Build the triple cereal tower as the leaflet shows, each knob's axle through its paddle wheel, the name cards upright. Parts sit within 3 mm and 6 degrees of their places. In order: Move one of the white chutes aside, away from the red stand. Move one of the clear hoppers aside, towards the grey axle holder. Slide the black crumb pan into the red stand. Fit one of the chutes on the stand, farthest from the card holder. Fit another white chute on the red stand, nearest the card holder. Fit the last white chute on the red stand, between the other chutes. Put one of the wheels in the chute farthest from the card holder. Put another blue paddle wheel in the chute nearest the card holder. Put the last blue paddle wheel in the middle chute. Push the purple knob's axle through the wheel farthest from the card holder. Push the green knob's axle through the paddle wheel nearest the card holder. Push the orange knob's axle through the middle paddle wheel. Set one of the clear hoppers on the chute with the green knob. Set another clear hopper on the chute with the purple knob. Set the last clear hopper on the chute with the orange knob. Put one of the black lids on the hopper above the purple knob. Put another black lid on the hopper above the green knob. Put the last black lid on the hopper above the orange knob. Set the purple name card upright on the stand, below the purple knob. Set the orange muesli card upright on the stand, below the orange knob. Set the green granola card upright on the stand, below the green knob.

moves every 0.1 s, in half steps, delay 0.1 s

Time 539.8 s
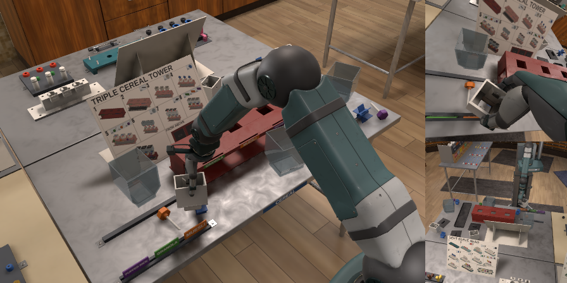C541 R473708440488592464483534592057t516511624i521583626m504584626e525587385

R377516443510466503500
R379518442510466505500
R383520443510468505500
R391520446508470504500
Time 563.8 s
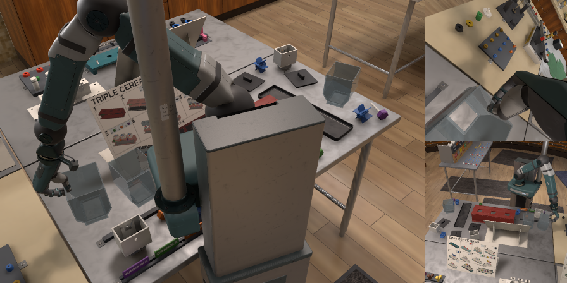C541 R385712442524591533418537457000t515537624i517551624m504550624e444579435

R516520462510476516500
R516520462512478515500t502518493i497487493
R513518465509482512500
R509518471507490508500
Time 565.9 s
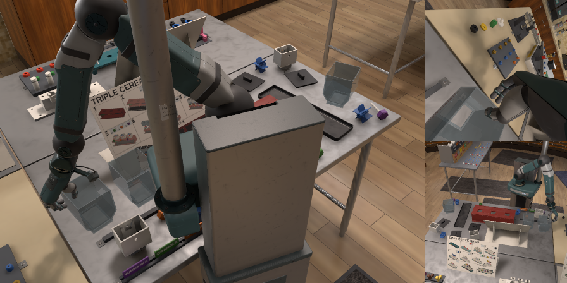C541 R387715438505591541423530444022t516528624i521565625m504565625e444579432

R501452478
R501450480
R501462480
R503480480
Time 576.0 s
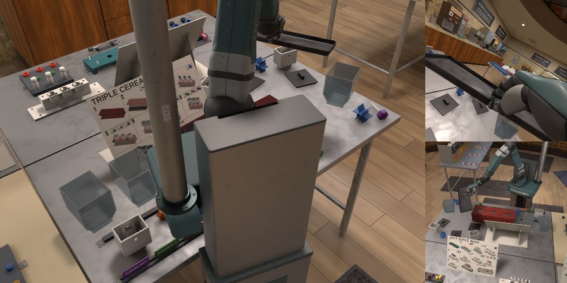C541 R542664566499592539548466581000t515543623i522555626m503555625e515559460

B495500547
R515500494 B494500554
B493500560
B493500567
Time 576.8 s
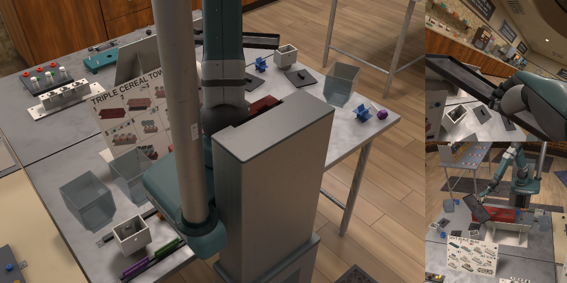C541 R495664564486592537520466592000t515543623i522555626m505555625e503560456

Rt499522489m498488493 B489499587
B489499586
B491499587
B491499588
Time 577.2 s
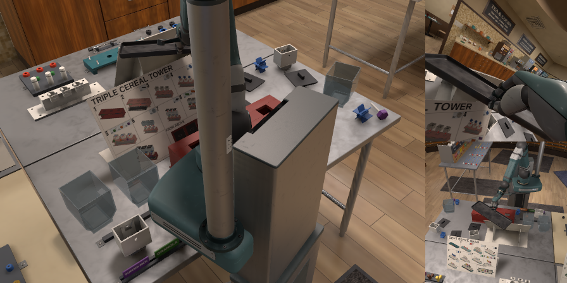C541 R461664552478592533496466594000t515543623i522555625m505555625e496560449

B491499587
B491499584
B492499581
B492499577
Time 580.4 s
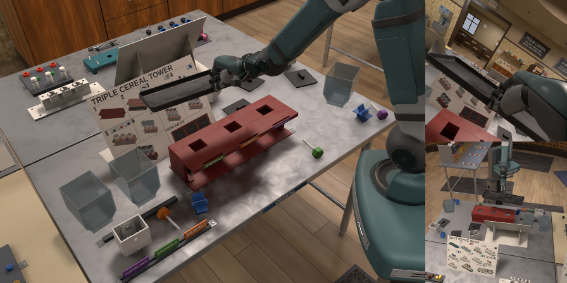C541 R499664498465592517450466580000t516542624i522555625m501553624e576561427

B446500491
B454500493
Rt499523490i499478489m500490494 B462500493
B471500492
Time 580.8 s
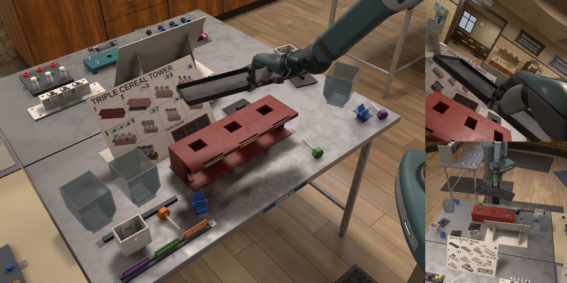C541 R524663498465592518452465581000t517542624i520555625m506553624e599561424

B479500495
B488500498
hold
hold
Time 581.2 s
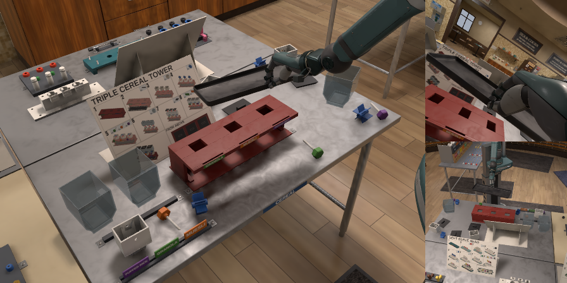C541 R536663498465592519454465582000t517542624i522555625m506553624e609561424

hold
hold
hold
hold
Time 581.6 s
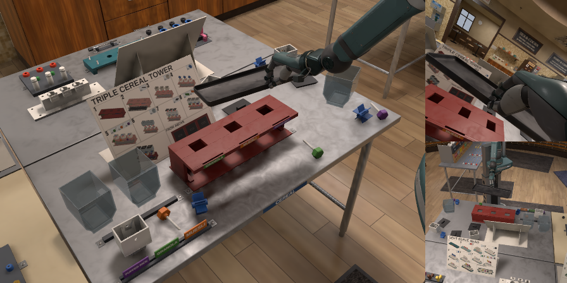C541 R536663499465592519454466582000t517542624i522555625m506553624e609561424

hold
hold
hold
hold
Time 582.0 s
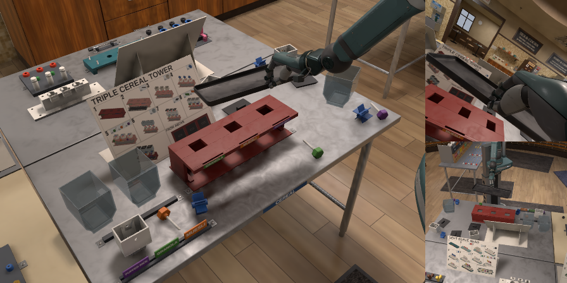C541 R536663499465592519454466582000t517542624i522555625m506553624e609561423

R507532485503498501500
R514566469505498502500t497522490
R518598455506496504500
R520610450506496504500
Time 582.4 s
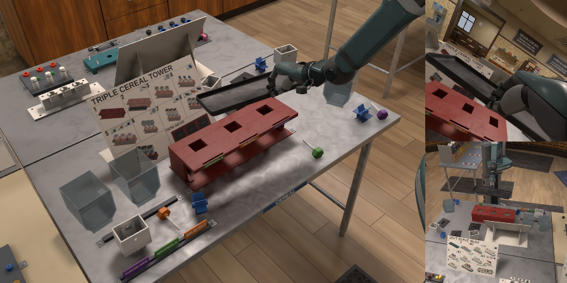C541 R537672495464591520453464581000t517542624i522555625m506553624e607562426

R522618445508494504500
R522618445508494504500
R521618447506494504500
R521618447506494504500
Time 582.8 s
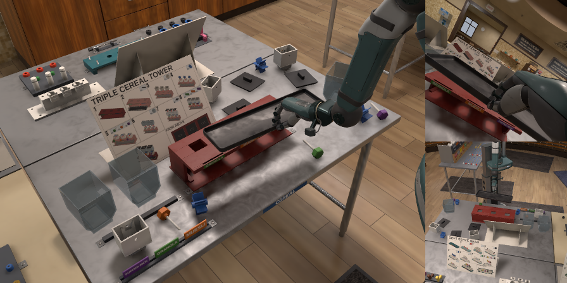C541 R542695484461589523451459577000t516542624i522555625m506554624e594573437

R519616448506494504500
R517610453506494504500
R507598474
R496584495503498503500
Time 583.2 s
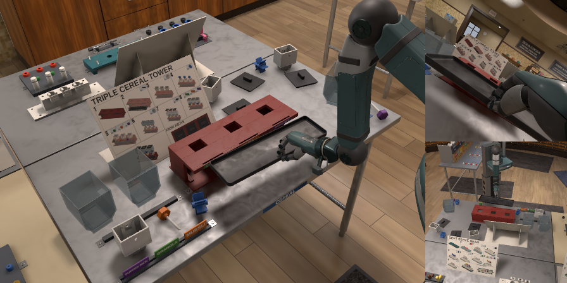C541 R545718475458587524449455573000t516542624i522555625m506554624e579596449

R487564511
R487550516
R492526512
R498510505500500500500
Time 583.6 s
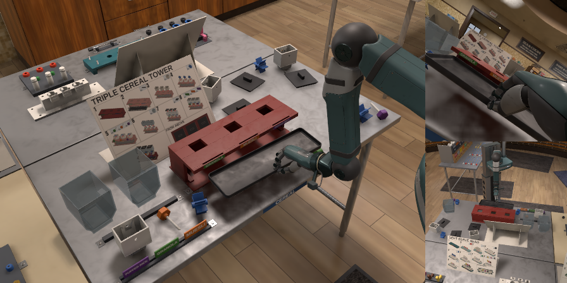C541 R543731477457587525449454573000t516542624i522555625m506554624e574612454

hold
hold
R484500521
R466500540502500499500
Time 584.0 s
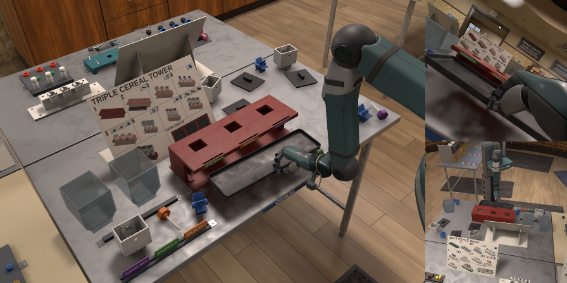C541 R543731477457587525449454573000t516542624i522555625m506554624e574613454

R455500553501500497500
R455500553
R455504553
R459510549
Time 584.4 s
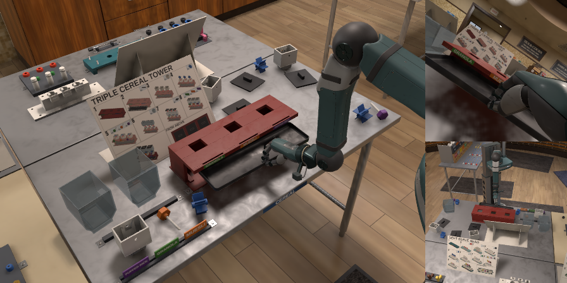C541 R534731488459588525449455573000t516542624i522555625m506554624e574612454

R468524541502500499500
R478536532
R486540520500500500500
R492536512
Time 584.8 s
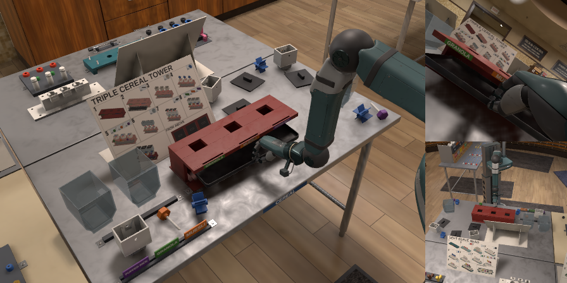C541 R527737496459588526449455573000t516542624i522555625m506554624e574617456

R496530508
R498524505
R496518508
R495512510
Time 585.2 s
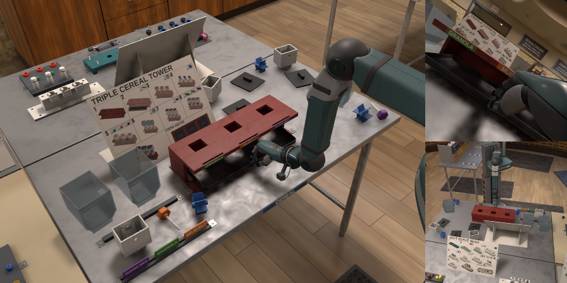C541 R526743497459588525449455573000t516542624i522555625m506554625e573623457

R492506514
R492504514501500502500
R495502510
R500502504500500500500
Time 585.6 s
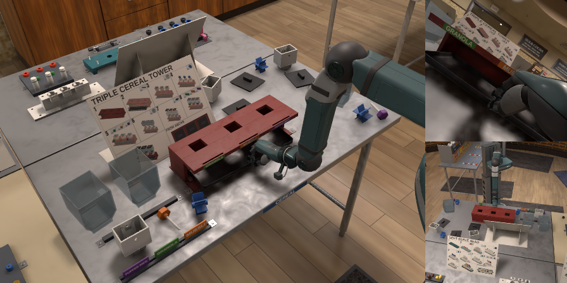C541 R524744500459588526449455573000t516542624i522554625m506554625e573625458

hold
hold
R503500503
R506500504
hold
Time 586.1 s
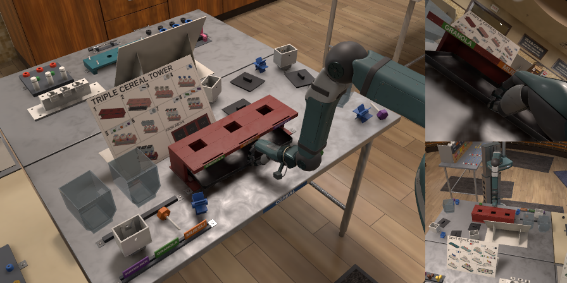C541 R524744500460588526449455574000t516542624i522554625m506554625e573625458

R503500501500500500500
hold
hold
R499502498
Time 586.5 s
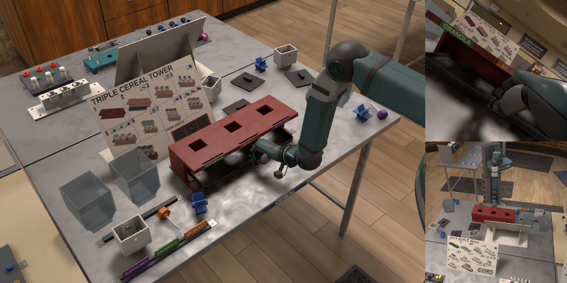C541 R525744500460588525449456574000t516542624i522554625m506554625e573625458

hold
hold
R500500500
hold
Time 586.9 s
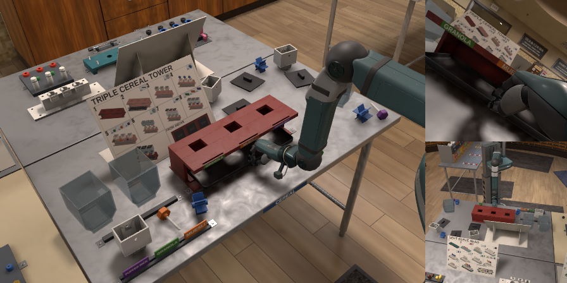C541 R525744500460588525449456574000t516542624i522554625m506554625e573625458

hold
R500502500t499511496i498488495m499494497
Rt501500500i500499500m500499500
Rt500498500i500502500m500502500
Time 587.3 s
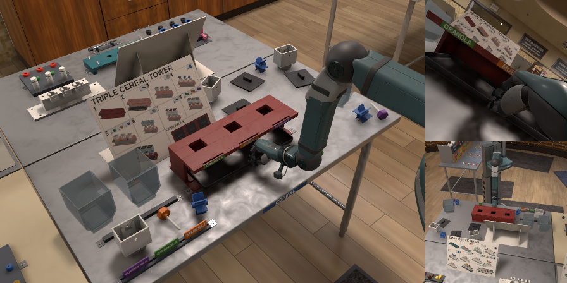C541 R525744500460588525449456574000t516542624i522555625m505554625e573625458

Rt500496500i501504500m501504500
Rt499492500i500507499m500507499
Rt499490500i499507499m499507500
R500502500t499493500i499504500m499504500
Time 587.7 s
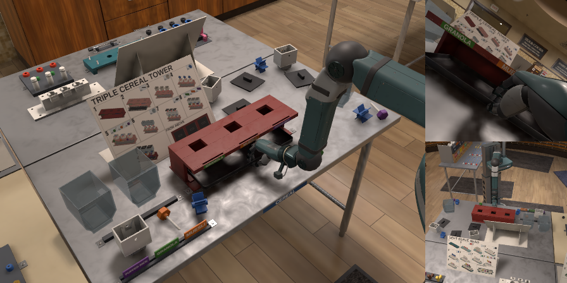C541 R525744500460588526449455574010t516536624i522561625m506560625e573625458

Rt499497500i499500500m499501500
R502494495
R509480484i500499500
R517468464500496500500m499500500
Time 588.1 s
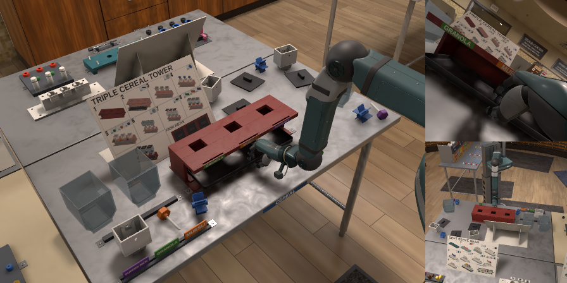C541 R525743499460588526449455574017t515531624i521562625m505563625e573624458

R522466439500494500500
R523470423500492500500
R521474424500492500500
R515482443500494500500
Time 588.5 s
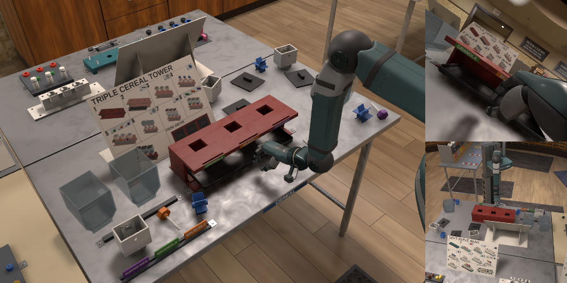C541 R530736487459588524446455571017t515531624i521562625m504563625e572616455

R507494472500496500500
hold
hold
R499502498
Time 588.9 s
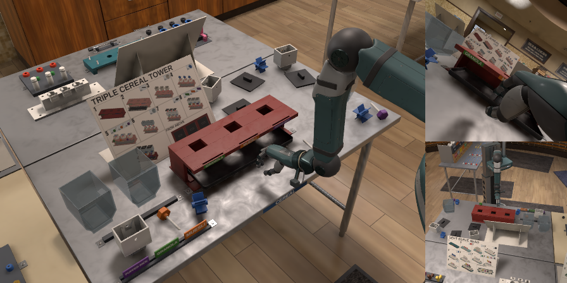C541 R531734482458588523445455570017t515531624i521562625m504563625e571614452

Rt504502500i500505501m500501501
Rt528514497i501526501m500514505
Rt546532485i503556491m500545504
Rt544547469i504562480m500571489
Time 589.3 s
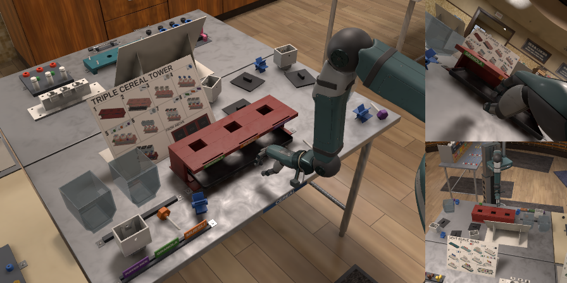C541 R531734481458588523444455570023t533538624i522579627m504572629e571614452

Rt520554458i504552472m501566478
Rt496545462i502526481m501543475
Rt489525479i501512489
Rt492508494i501502498m500506495
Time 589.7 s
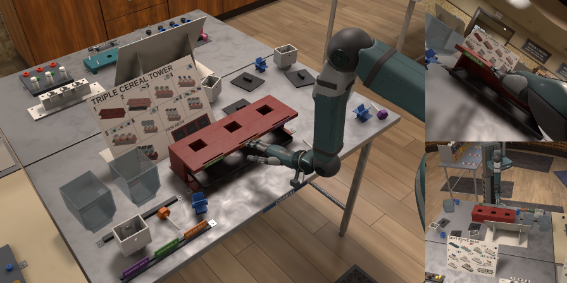C541 R531734481458588523445455570031t564598578i526640601m504647608e571614452

Rt498496507i501494506m500476516
Rt493489514i502481516m500420516
Rt484483516i502476518m501395476
Rt476482512i502481512m501423440
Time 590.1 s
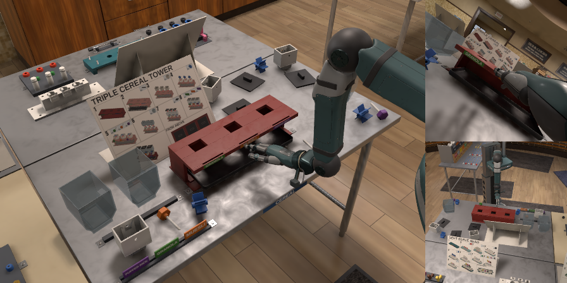C541 R531734481458588523444455570002t554594586i528629610m504593626e571614452

Rt482490504
Rt490496499i500492504
Rt497497500
Rt500496502m500500498
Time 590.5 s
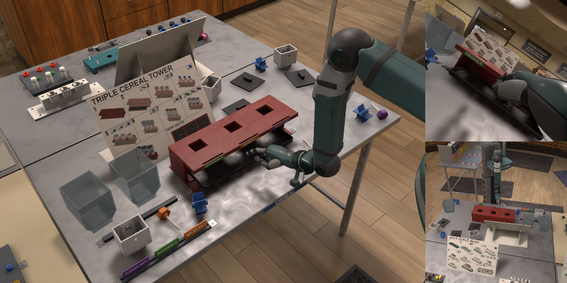C541 R531734481458588523444455570000t533582593i529613620m505540565e571614452

R510516505502502499500t500496502
R527542516503504497500t500498501
R542564523505506492500
R546570526505506492500
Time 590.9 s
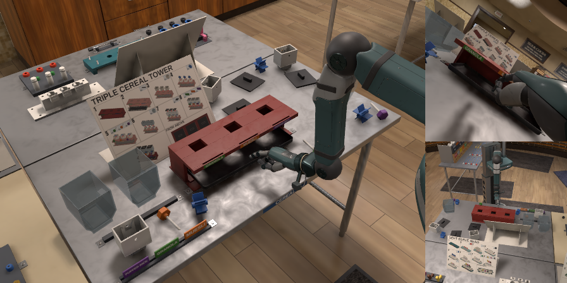C541 R534739483460588525445455570000t533578595i529610621m505540564e571617454

R536564523504506494500
R515556522503504497500
R495542521
R487526522
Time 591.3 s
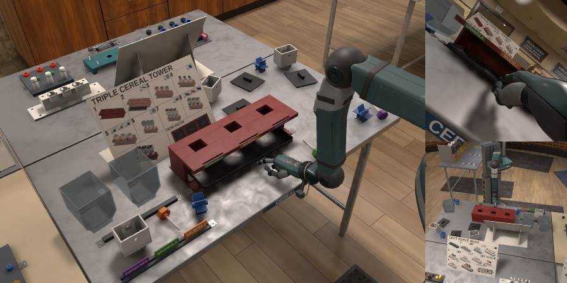C541 R540751488464589529445455571000t533578595i529610621m505540564e573629459

R484512525
R482504526
R482502526
R482502526
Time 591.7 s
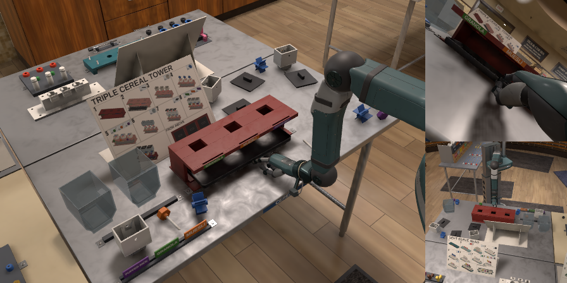C541 R536753493464589529446455571000t533578595i529610622m505540564e574632460

R483502528500500500500
R482502526
R483502523500500500500
R486502520
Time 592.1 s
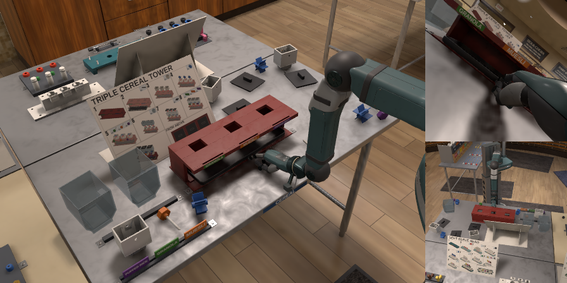C541 R533753498465589529446455571000t533578595i529609622m505540564e574633460

R490502514
R495502508
Ri499502499
hold
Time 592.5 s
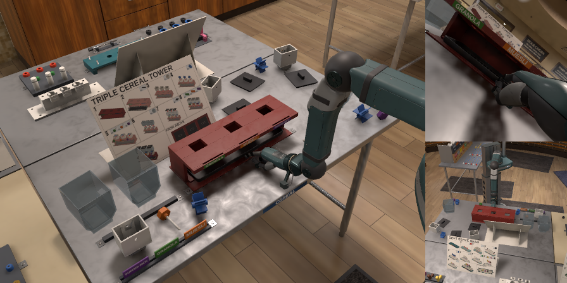C541 R531753501465589529446455571000t533578595i529609622m505540564e574633460

hold
R513496478i500502499
R524488455500498500500
R518472434500494500500i501500500
R503458427500490500500
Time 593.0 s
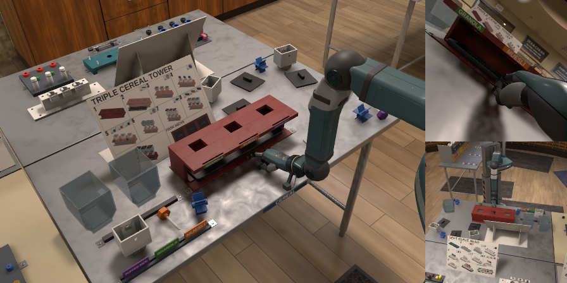C541 R533752496465589529445455571000t533578595i528611621m505540564e574631460

R493454428500488500500i500499501
R489460442500490500500
R491478465500492500500
R494492485
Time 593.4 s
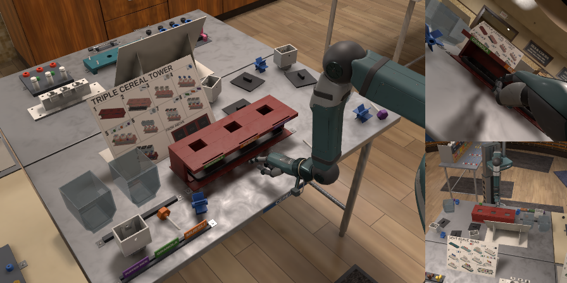C541 R533743483462589527440455567000t533578595i529610621m505540564e570622454

hold
hold
R500504500
hold
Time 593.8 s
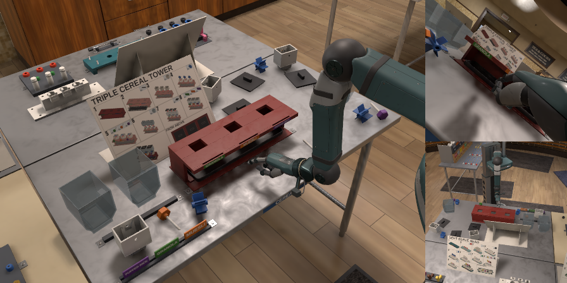C541 R532742481462589526439455566000t533578595i529610622m505540564e570621453

Rt500498502
Rt499485515i498499501m500499512
Rt493453531i495497502m500511541
Rt488426527i493496502m499541556
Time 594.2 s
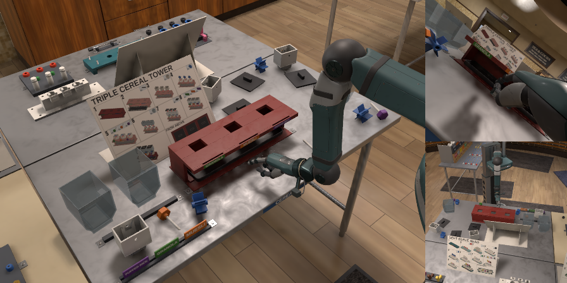C541 R532742481462589526439455566000t532570604i528610622m505538572e570621453

Rt486433514m499564545
Rt488453499m499555520
Rt493476496m499530503
Rt495481495m500511499
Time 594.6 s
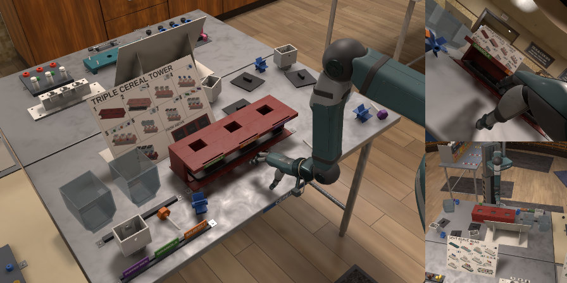C541 R532741481462589526440455566088t518501626i521606624m504600626e570621453

Rt496484495
Rt496485495
R501510497500500500500t497486495
Rt497487495
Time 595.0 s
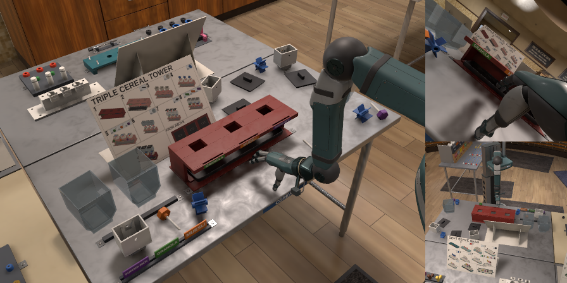C541 R532741481462589526439455566096t515491624i521606624m504606625e570620453

Rt498488495
R501508497t498492496i500498501m500498500
R493496488499494492500t499495498
R480480475498488482500t500499499
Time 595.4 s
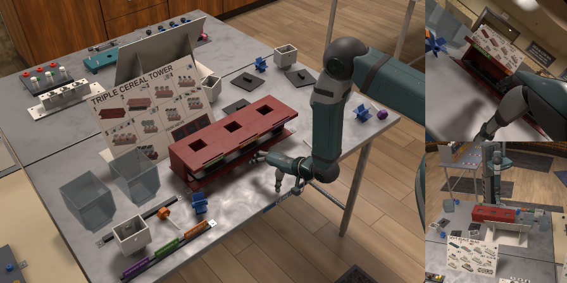C541 R532741481463589525439456566096t513481620i521606624m504605625e570620453

R467456461494480472500t501504502
R458442449493474464500t502507503
R453432441491468459500t502507503
R448428434492464454500
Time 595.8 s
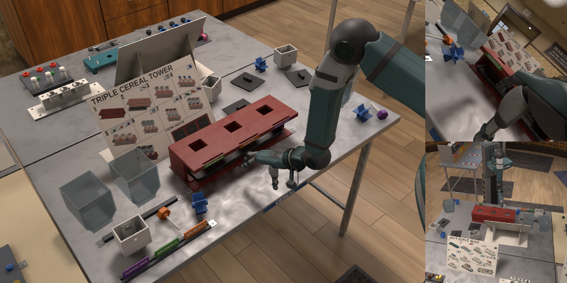C541 R526732472480596517422473556096t514485622i521604625m504604625e570605445

R447426430491462452500
R448428429491460452500
R448428429492460454500
R448430429490460455500
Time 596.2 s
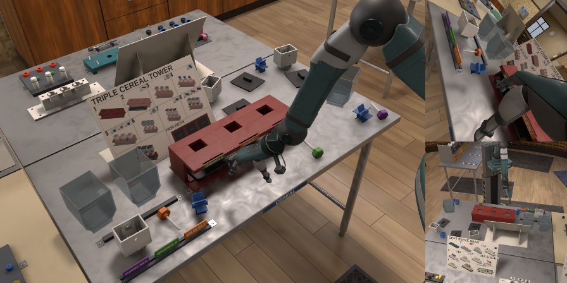C541 R517717458508599510406505533096t515489623i521604625m504604625e573586431

R454436434491462459500
R461444440493466464500
R470458453495474474500
R479472467496482482500
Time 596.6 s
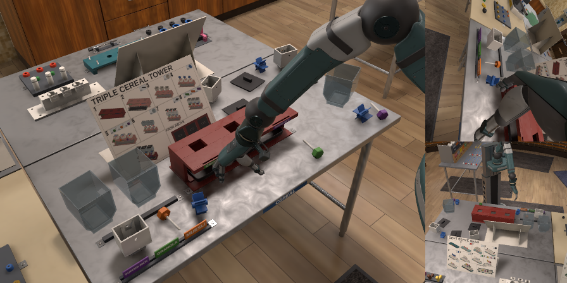C541 R510704446532594510405532508096t515489623i521604625m504604625e574580421

R487488481
R495498491499498496500
R499502498499500498500
hold
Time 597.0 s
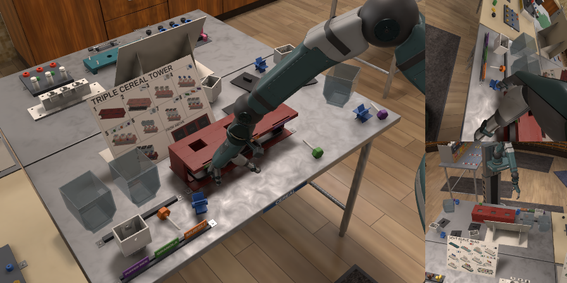C541 R508701443537592511407537502096t515489623i521604625m504604625e573580419

hold
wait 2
B501500497
B503500489
B506500476
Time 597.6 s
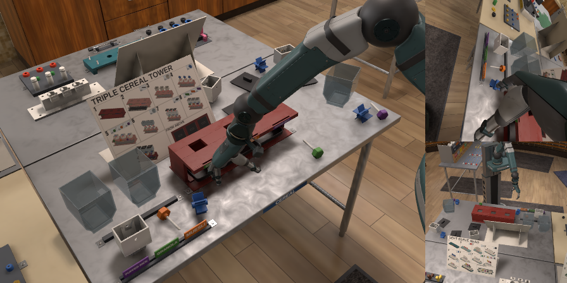C541 R508701444537592510407537502096t515489623i521604625m504604625e573580419

R499504503 B509500463
B512499451
B514499441
R501502502 B516499433
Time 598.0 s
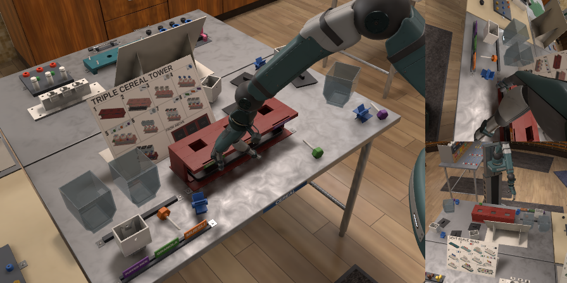C541 R510701460538592506408537513096t515489623i521604625m504604625e573580427

B518499427
B520499421
R501502502 B520498419
R501502502 B520498418
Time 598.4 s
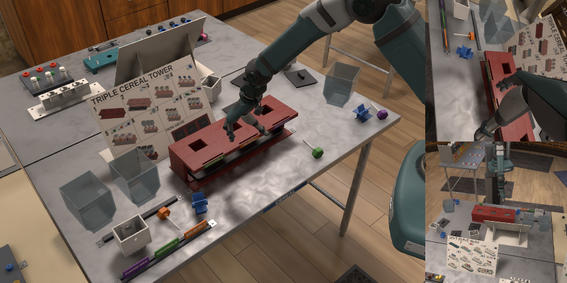C541 R520701490539592498413538532096t515489623i521604625m504604625e574580443

B519498421
B518499426
B517499431
B516499438
